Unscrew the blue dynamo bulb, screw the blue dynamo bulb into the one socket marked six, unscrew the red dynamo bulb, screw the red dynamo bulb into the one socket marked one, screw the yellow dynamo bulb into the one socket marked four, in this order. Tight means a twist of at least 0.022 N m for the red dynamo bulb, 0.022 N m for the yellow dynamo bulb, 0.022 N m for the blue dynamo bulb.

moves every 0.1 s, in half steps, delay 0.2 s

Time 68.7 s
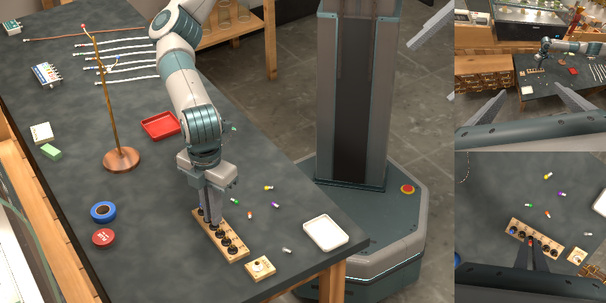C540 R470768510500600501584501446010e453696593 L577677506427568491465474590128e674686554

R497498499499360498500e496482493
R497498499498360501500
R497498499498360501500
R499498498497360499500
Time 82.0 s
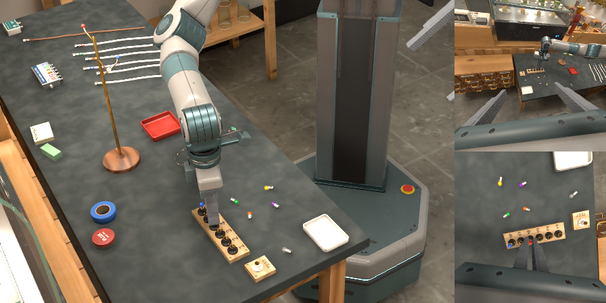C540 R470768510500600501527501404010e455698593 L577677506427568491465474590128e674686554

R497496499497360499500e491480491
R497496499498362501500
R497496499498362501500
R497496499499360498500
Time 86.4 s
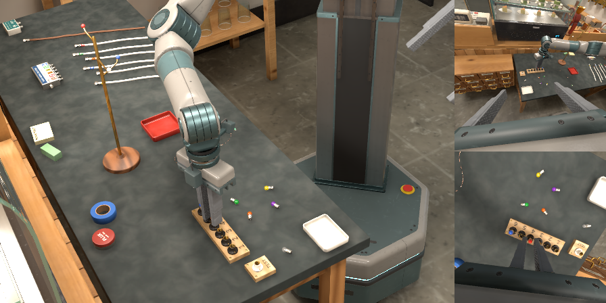C540 R470767509501600501563500422019e453695593 L577677506427568491465474590128e674686554

R500500504500632500500
R499498503500592500500
R499498503500548500500
hold
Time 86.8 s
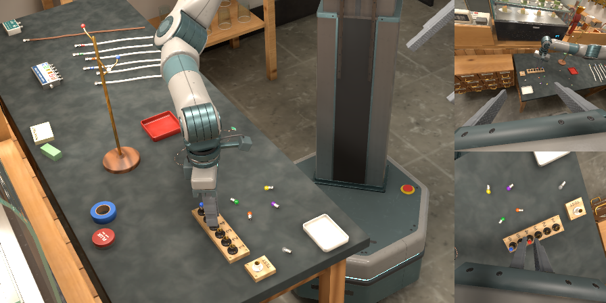C540 R470767509501600500485500401019e456700594 L577677506427568491465474590128e674686554

hold
hold
R499498503500500500497
hold
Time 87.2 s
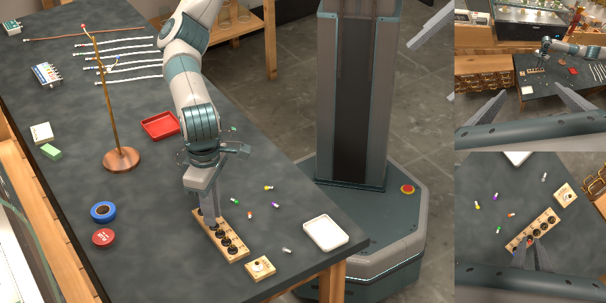C540 R470767509501600500465500406019e457701594 L577677506427568491465474590128e674686554

R499498503500500500497
hold
R499498503500500500497
hold
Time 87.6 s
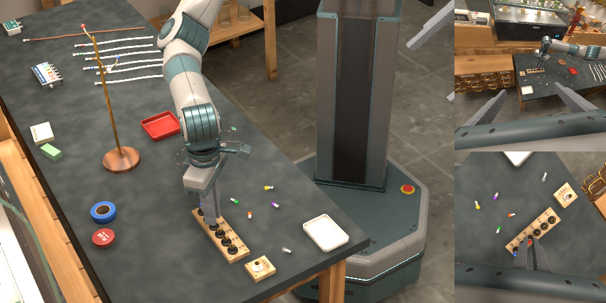C540 R470767509501600500465500406013e457701594 L577677506427568491465474590128e674686554

R498498501500500500497
hold
R500498500498492501500
R500498500498454501500
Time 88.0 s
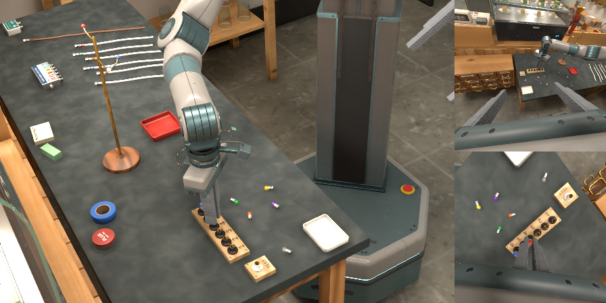C540 R470767510501600501465501406010e457701594 L577677506427568491465474590128e674686554

R500498500498410501500
R498498501499376498500
R498498501499364498500
R498498501499360498500
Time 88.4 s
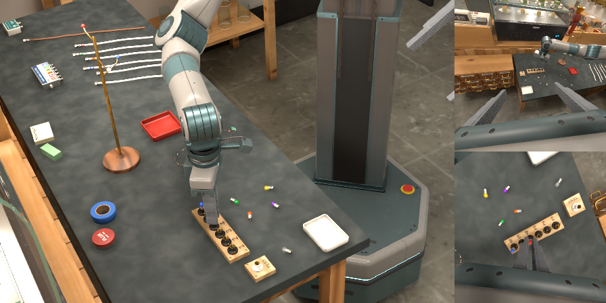C540 R470767510500600501496501400010e456700594 L577677506427568491465474590128e674686554

R498498501498360501500
R498498501498360501500
R498498501498360501500e494480490
R498498501499362498500
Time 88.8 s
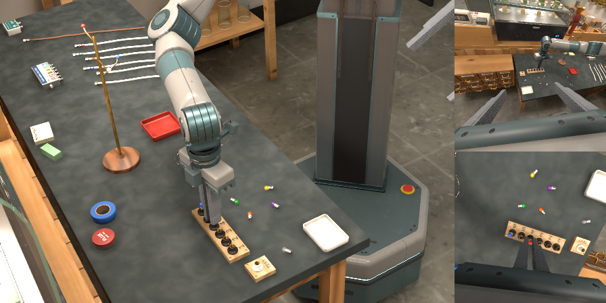C540 R470767510500600501572501430010e453695593 L577677506427568491465474590128e674686554

R498498501499362498500
R498498501499362498500
R498498501500360500500
R498498501498360501500
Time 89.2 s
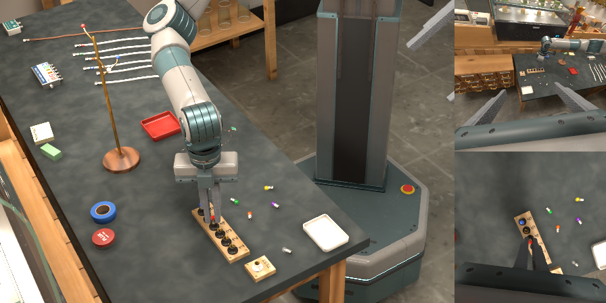C540 R470767510500600501600500506010e450692592 L577677506427568491465474590128e674686554

R497498499498360501500
R497498499500362500500
R497496499500362500500
R497496499500362500500e502488495
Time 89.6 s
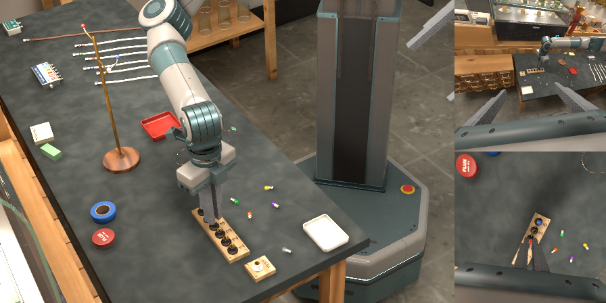C540 R470767510500600500562500579010e448688591 L577677506427568491465474590128e674686554

R497496499499362498500
R497496499497360499500
R497496499497360499500
R497496499498362501500
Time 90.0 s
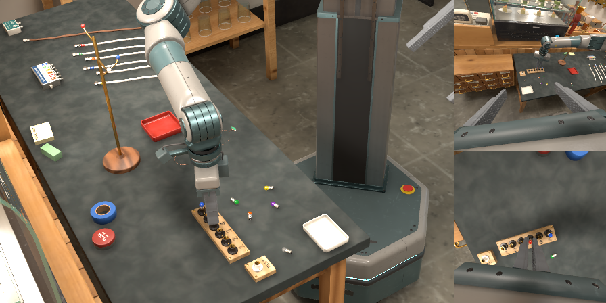C540 R470767510500600501483499599010e447685591 L577677506427568491465474590128e674686554

R497496499498370501500
R497494499498408501500
R497492499498452501500
hold
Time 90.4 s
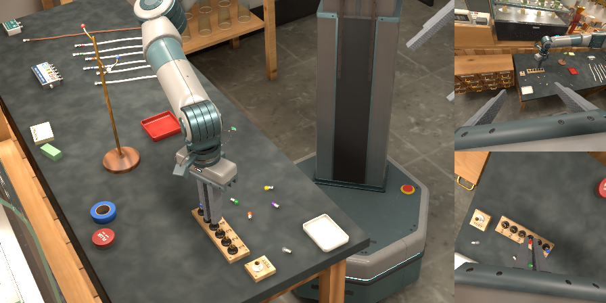C540 R470767510500600500417500556010e446682590 L577677506427568491465474590128e674686554

hold
R499498503500500500500
hold
hold
hold
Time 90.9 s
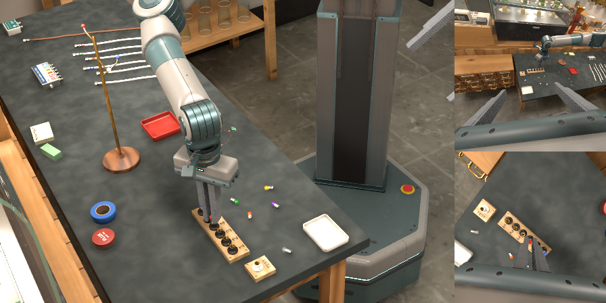C540 R470766509500600500411500545010e446681590 L577677505427568491465474590128e674686554

R499498503
R499490503
R499474503
R506464490
R519466469
R533476445
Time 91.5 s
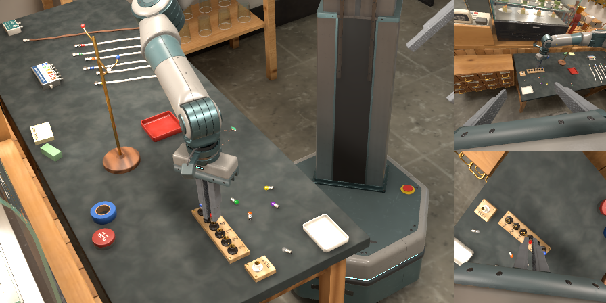C540 R470764509500600500411500545010e445680590 L577677505427568491465474590128e674686554

R546486426
R547498421
R542508431
R527518455
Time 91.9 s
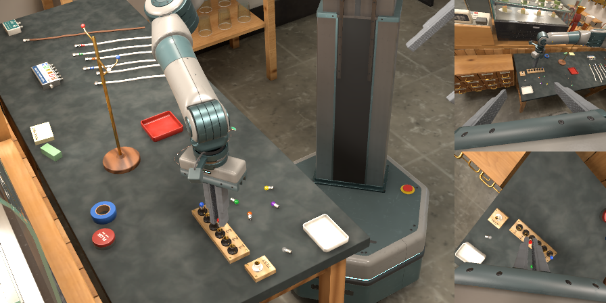C540 R476761499500600500411500545010e454677583 L577677506427568491464474590128e674686554

R513522479
R504520495
hold
R497504504
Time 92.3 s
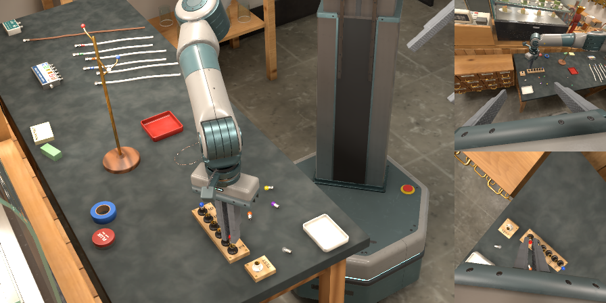C540 R480764491500600501411500545010e471677574 L577677505427568491465474590128e674686554

hold
hold
R500498504
hold
hold
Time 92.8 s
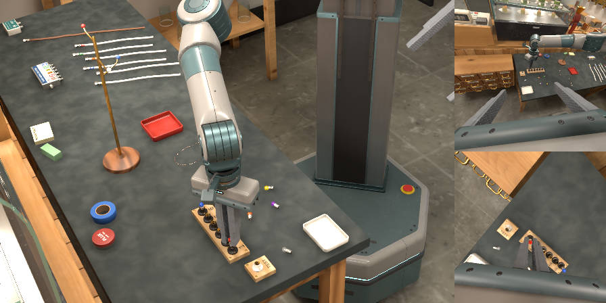C540 R480765491500600500411500545010e472677574 L577677505427568491465474590128e675686554

hold
hold
R499496507
hold
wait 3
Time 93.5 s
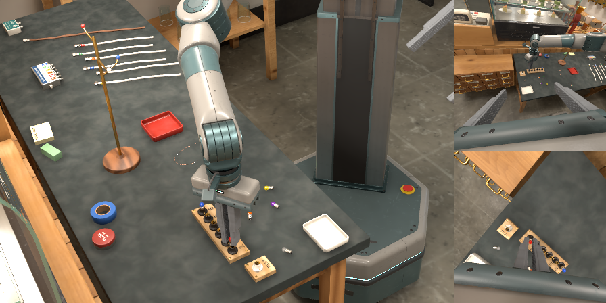C540 R480765491500600500411500545010e472677574 L577677505427568491465474590128e674686554

R499500507
R499502510
R499502510
hold
R499502507
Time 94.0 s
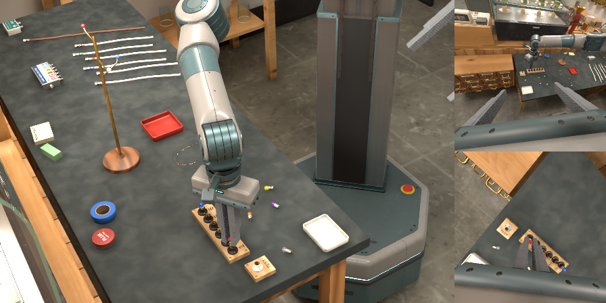C540 R480766492500600500411500545010e471678575 L577677505427568491465474590128e674686554

R500504504
R500506504
R500506504
R498504505
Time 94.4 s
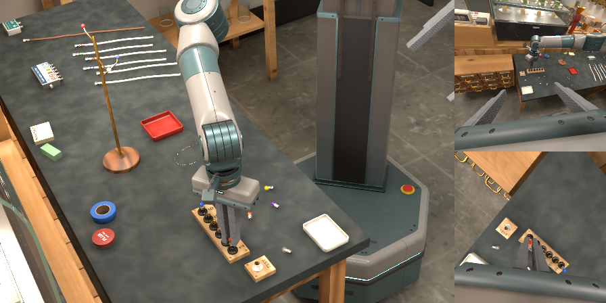C540 R480767492500600500411500545010e471678575 L577677506427568491465474590128e674686554

hold
hold
R497500506500546500500
R498502505500594500500
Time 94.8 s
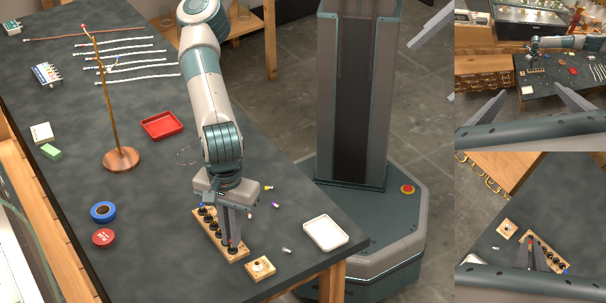C540 R481767491500600500411500545010e471679575 L577677506427568491465474590128e675686554

R498502505500628500500
R498500505500636500500
R498500505500638500500
R498500505500640500500
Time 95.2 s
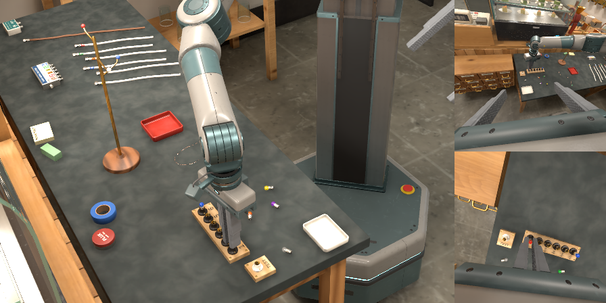C540 R481767491500600500446500584010e472679575 L577677506427568491465474590128e674686554

R496500505500640500500
R496500505500640500500
R496500505500640500500
R496500505500640500500e521510497
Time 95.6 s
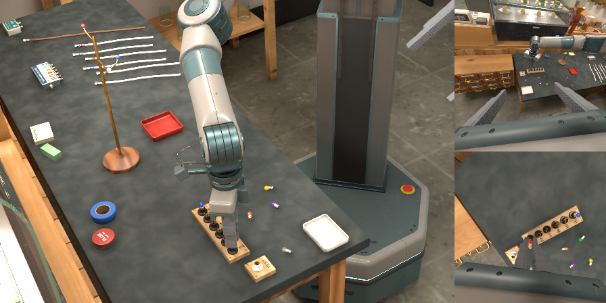C540 R481767491500600500525500597010e472679575 L577677505427568491465474590128e674686554

R496500505500640500500
R496500505500642500500
R496500505501640502500
R494500506501640502500
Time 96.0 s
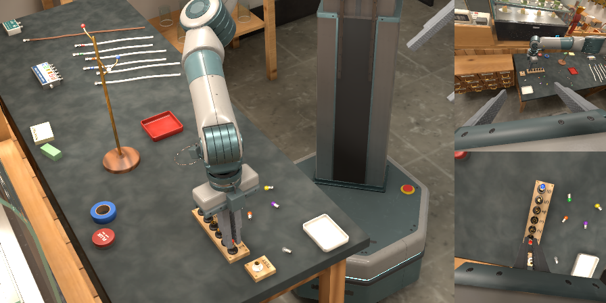C540 R481767491500600500589500546010e474681575 L577677506427568491465474590128e674686554

R494500506501640502500
R494500506499640503500
R494500506499640503500
R494500506499640503500
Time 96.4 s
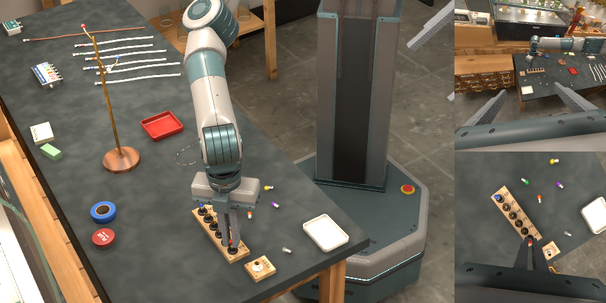C540 R480767491501600501593500464010e475681574 L577677506427568491465474590128e674686554

R495500507500640500500
R495500507500640500500
R495500507500640500500
R495500507501640502500
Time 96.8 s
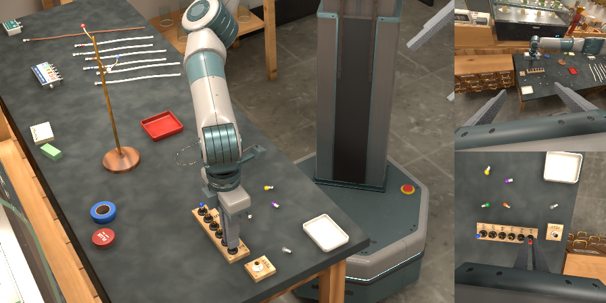C540 R480767491501600500536500407010e475682575 L577677506427568491465474590128e674686554

R495500507501640502500
R495500507501632502500e517510497
R497500506501594502500
hold
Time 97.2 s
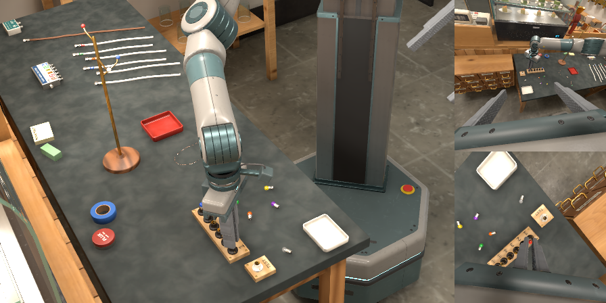C540 R480767491501600500455500411010e474683576 L577677505427568491465474590128e674686554

hold
hold
hold
R495500507500498500508
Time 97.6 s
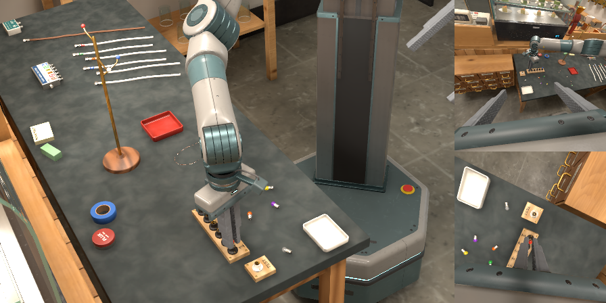C540 R480767491500600500430500429010e475685576 L577677506427568491465474590128e674686554

R495500507500488500500
R496498505500452500500
R499496503500412500500
R501496502500380500500
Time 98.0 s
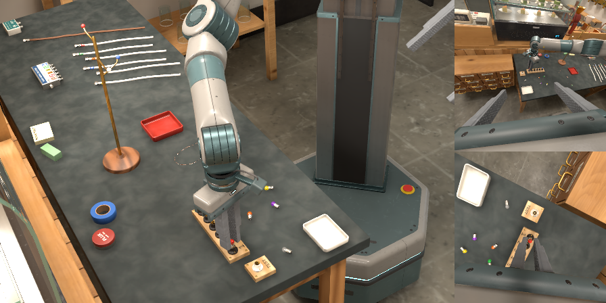C540 R480768492500600500433501426018e475685576 L577677505427568491465474590128e674686554

R500496504500366500500
R500496504499362498500
R497496504499362498500
R499496503499362498500
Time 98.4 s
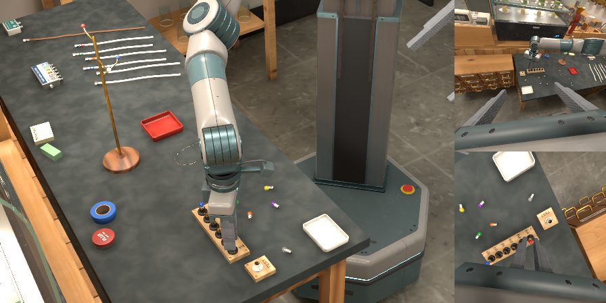C540 R480768492500600501497501400018e475683575 L577677505427568491465474590128e675686554

R500496504498362501500
R500496504498362501500
R500496504500362500500
R500496504499362498500
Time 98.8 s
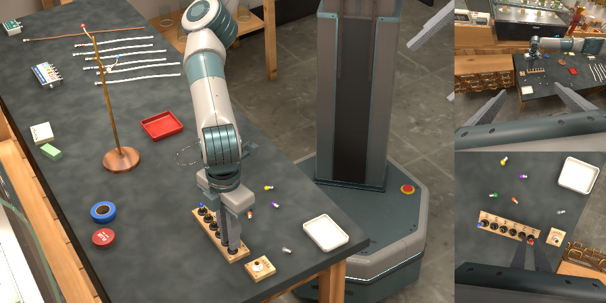C540 R480768491500600500572501430018e475682575 L577677505427568491465474590128e674686554

R500496504499360498500
R498498505500360500500
R500498504500362500500
R498498505500362500500
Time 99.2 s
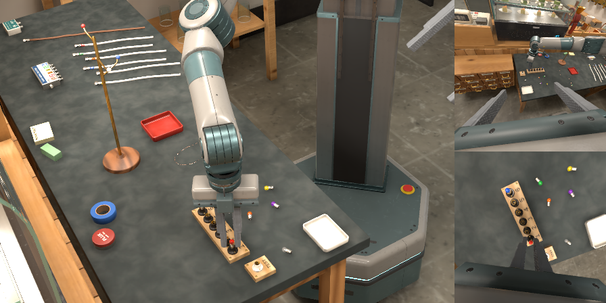C540 R480768491500600500600500507018e473681575 L577677505427568491465474590128e674686554

R498498505502362499500
R498496505502362499500
R500496504500362500500
R500496504499362498500
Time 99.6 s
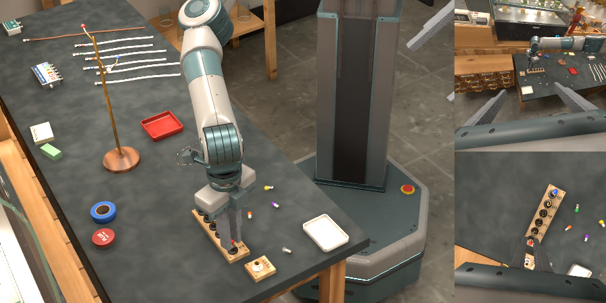C540 R480768491499600500562500579018e473680575 L577677506427568491465474590128e674686554

R498496505499360498500
R498496505500360500500
R498498505500362500500
R500498504500362500500
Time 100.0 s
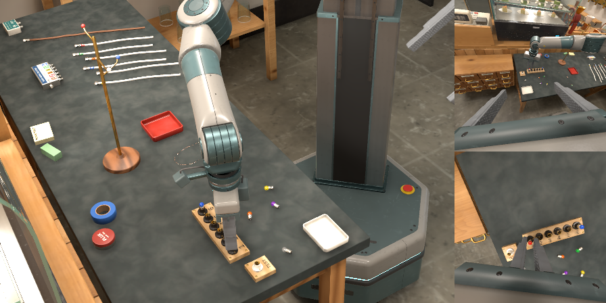C540 R480768491500600500483500599018e472679575 L577677506427568491465474590128e674686554

R500498504500370500500
R500496504500408500500
R498496505500452500500
hold
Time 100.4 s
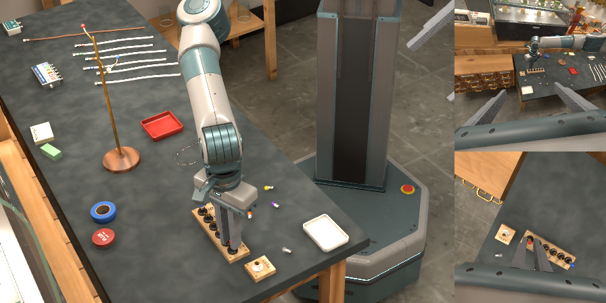C540 R480768491500600500417500556018e472678574 L577677505427568491465474590128e674686554

hold
hold
R500498504500500500497
hold
R500498504500500500497
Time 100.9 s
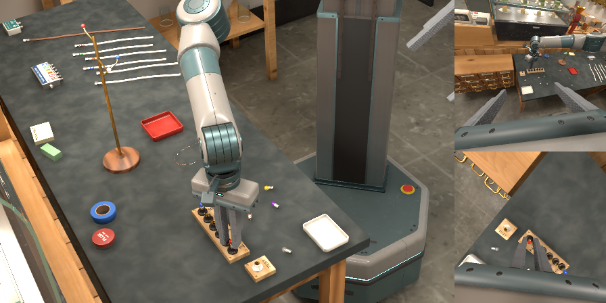C540 R480768491500600500411500545018e472678574 L577677505427568491465474590128e674686554

hold
R498496505500500500497
hold
R497498506500508500497e513508499
